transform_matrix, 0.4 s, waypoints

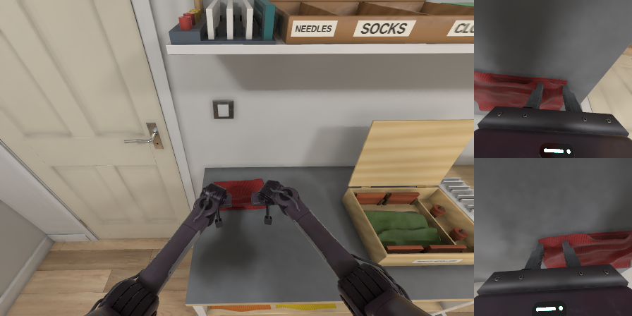R 648 -111 818, 42 3 -91, -5 100 0, 39. L 637 78 819, 42 3 -91, -6 100 0, 39. Base. Head 0 42. Camera 139 0 1548, 74 0 -67, 0 -100 0
right matrix: -0.904 -0.054 0.423 0.648 -0.048 0.999 0.025 -0.111 -0.424 0.002 -0.906 0.818; gripper: 0.039
left matrix: -0.904 -0.061 0.424 0.637 -0.056 0.998 0.025 0.078 -0.424 -0.001 -0.905 0.819; gripper: 0.039
base: 0.000 0.000 0.000
head: -0.001 0.734

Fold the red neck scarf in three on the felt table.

right matrix: -0.905 -0.054 0.422 0.649 -0.048 0.999 0.025 -0.112 -0.423 0.002 -0.906 0.824
left matrix: -0.904 -0.060 0.423 0.637 -0.054 0.998 0.026 0.081 -0.424 0.001 -0.906 0.824
